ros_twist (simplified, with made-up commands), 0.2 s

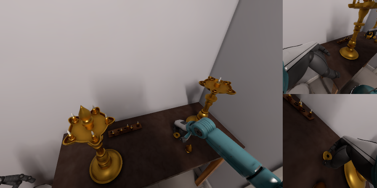R 460 -346 41, 0 3 -100, 100 0 0, 19, tips 15 23 125, 16 71 125, 6 44 65. L 362 315 149, -18 -65 -74, -96 26 0, 48, tips 15 -4 125, 15 -90 126, 6 -44 74. Base. Head -18 38. Camera 145 -27 652, 75 -24 -62, -31 -95 0

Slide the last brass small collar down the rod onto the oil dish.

right_twist: {linear: {x: -0.003, y: -0.006, z: 0.189}, angular: {x: 0.00, y: 0.00, z: -0.02}}
right_gripper: {position: 0.004}
right_thumb: {thumb_x: 0.000, thumb_y: 0.000, thumb_z: 0.000}
right_index: {index_x: 0.000, index_y: 0.000, index_z: 0.000}
right_middle: {middle_x: 0.000, middle_y: 0.000, middle_z: -0.007}
left_twist: {linear: {x: 0.000, y: 0.000, z: 0.000}, angular: {x: 0.00, y: 0.00, z: 0.00}}
left_gripper: {position: 0.048}
left_thumb: {thumb_x: 0.000, thumb_y: 0.000, thumb_z: 0.000}
left_index: {index_x: 0.000, index_y: 0.000, index_z: 0.000}
left_middle: {middle_x: 0.000, middle_y: 0.000, middle_z: 0.000}
cmd_vel: {linear: {x: 0.000, y: 0.000}, angular: {z: 0.00}}
head: {pan: 0.00, tilt: 0.00}
